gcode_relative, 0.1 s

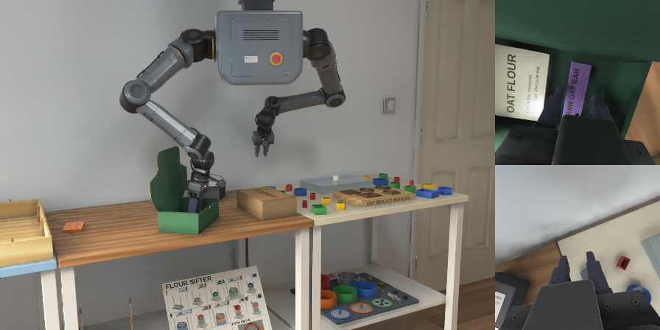R 371 -69 189, 56 3 -83, 11 -99 3, 30. L -92 267 38, 8 19 -98, 92 -38 0, 45. Base. Camera -1943 304 515, 98 -13 -16, -13 -99 -2

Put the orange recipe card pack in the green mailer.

T2 G91 G1 X-5.5 Y2.4 Z19.8 A0.4 B0.0 C0.0 S85.0
